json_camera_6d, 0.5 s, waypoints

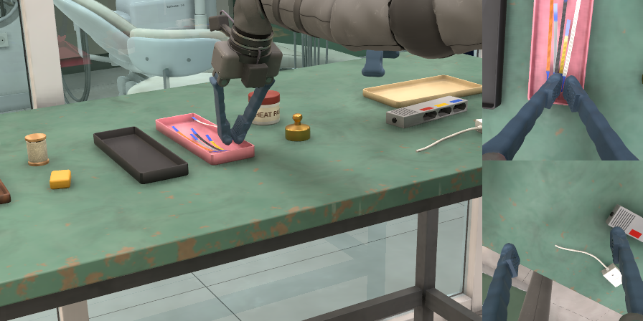R 228 -164 1307, 4 94 33, 34 -32 89, 124. L -16 -43 1309, -18 80 57, 91 -9 40, 3. Camera 429, -4 -94 -33
{"right": {"position": [0.228, -0.164, 1.307], "rotation": [-0.941, -0.079, 0.328, 0.336, -0.322, 0.885], "gripper": 0.124}, "left": {"position": [-0.016, -0.043, 1.309], "rotation": [-0.373, -0.589, 0.717, 0.911, -0.085, 0.404], "gripper": 0.003}}

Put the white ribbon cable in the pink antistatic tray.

{"right": {"position": [0.228, -0.164, 1.307], "rotation": [-0.941, -0.079, 0.328, 0.335, -0.322, 0.885], "gripper": 0.124}, "left": {"position": [-0.016, -0.034, 1.312], "rotation": [-0.380, -0.588, 0.714, 0.908, -0.087, 0.411], "gripper": 0.010}}
